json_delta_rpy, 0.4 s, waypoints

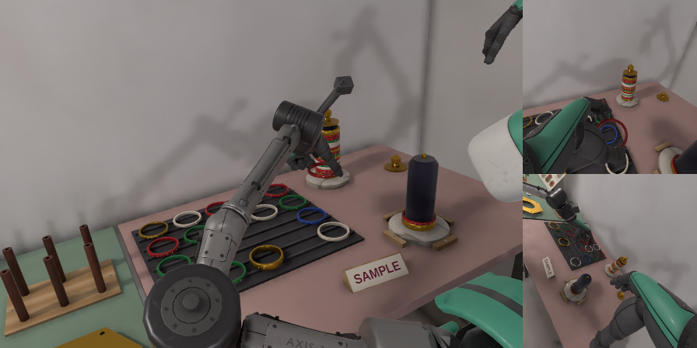R 420 -198 366, 0 -1 -100, 87 50 -1, 96, tips 15 -12 123, 21 106 124, 4 106 125, -13 107 122, -28 104 102. L 600 100 178, 7 -58 -81, -100 -3 -7, 66, tips 18 -12 126, 24 -97 125, 3 -89 126, -10 -41 66, -21 -39 59. Base. Camera -43 504 507, 84 -35 -41, -41 -91 -9

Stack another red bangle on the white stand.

{"right": {"position": {"x": -0.2, "y": -0.3, "z": -0.4}}, "left": {"position": {"x": -64.6, "y": -147.1, "z": 32.5}, "rotation": {"roll": -1.0, "pitch": -0.2, "yaw": -21.5}, "grip": 0.54, "thumb": {"thumb_x": -0.9, "thumb_y": -5.8, "thumb_z": -0.2}, "index": {"index_x": 0.1, "index_y": -0.3, "index_z": -0.1}, "middle": {"middle_x": 0.4, "middle_y": 5.1, "middle_z": -0.3}, "ring": {"ring_x": -0.2, "ring_y": 0.2, "ring_z": 0.2}, "little": {"little_x": 0.3, "little_y": 0.0, "little_z": -0.1}}}
